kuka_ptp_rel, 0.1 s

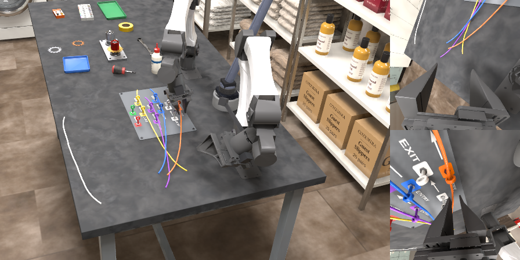R joints 64 22 99 47 72 -21, 186 49 30, -20 31 -93, -98 3 21, 20. L joints -77 -19 137 75 51 22, 199 367 113, 58 -31 -75, -81 -32 -49, 75. Camera 593 1332 940, -27 -76 -59, -95 30 6

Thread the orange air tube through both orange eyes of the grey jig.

R: PTP_REL {A1 -0.21, A2 0.19, A3 -0.02, A4 -0.16, A5 -0.18, A6 -0.28}
R: GRIP(0.0)
